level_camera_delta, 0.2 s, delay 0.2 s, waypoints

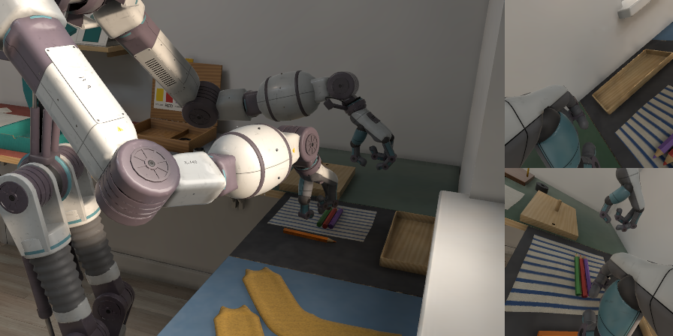R 184 573 1290, 1 100 0, 74 0 68, 12, tips 24 35 133, 26 81 135, 9 55 93. L 360 506 1494, 0 100 1, -85 0 52, 14, tips 24 -34 133, 26 -83 135, 8 -54 93. Base. Camera 622, 1 33 94, 100 -3 0

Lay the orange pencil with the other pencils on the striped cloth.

R487502466501456501500t500500500i500500500m500500499 L499501500500500501499t500500500i500500500m500500500 B500500500
